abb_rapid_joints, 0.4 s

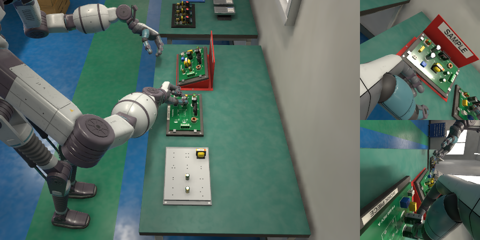R joints 75 31 -105 97 -20 -14 22, 650 119 68, 78 26 -57, -29 96 4, 9, tips 22 36 153, 24 77 155, 9 56 79. L joints -10 30 24 106 76 -58 43, 492 427 101, 27 -87 -41, -78 -45 44, 30, tips 22 -33 153, 30 -83 154, 6 -83 154. Torso joints 546. Base. Camera 669 -1013 1122, -2 69 -73, 100 4 1
T_ROB_R: MoveAbsJ [74.7,30.6,-105.2,97.3,-20.0,-14.4,22.0], vmax, fine, tool0;
T_ROB_R: g_MoveTo 9.4;
T_ROB_R: Set_thumb [21.6,36.4,152.9];
T_ROB_R: Set_index [23.8,76.7,154.5];
T_ROB_R: Set_middle [8.8,55.7,79.1];
T_ROB_L: MoveAbsJ [-9.8,29.9,24.3,106.5,76.1,-58.1,43.4], vmax, fine, tool0;
T_ROB_L: g_MoveTo 29.7;
T_ROB_L: Set_thumb [21.5,-33.1,153.4];
T_ROB_L: Set_index [29.7,-83.0,154.5];
T_ROB_L: Set_middle [6.0,-83.4,154.3];
Set_torso [545.9];
Set_base [0.0,0.0,0.0];

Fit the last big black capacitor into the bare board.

T_ROB_R: MoveAbsJ [73.3,30.4,-104.2,97.5,-20.1,-17.1,22.3], vmax, fine, tool0;
T_ROB_R: g_MoveTo 0.0;
T_ROB_R: Set_thumb [22.4,43.7,150.6];
T_ROB_R: Set_index [24.9,70.0,152.7];
T_ROB_R: Set_middle [8.8,55.8,79.2];
T_ROB_L: g_MoveTo 30.2;
T_ROB_L: Set_thumb [21.2,-32.5,153.2];
T_ROB_L: Set_index [29.7,-82.6,154.7];
T_ROB_L: Set_middle [6.0,-83.7,154.0];
Set_base [0.1,-0.1,0.0];
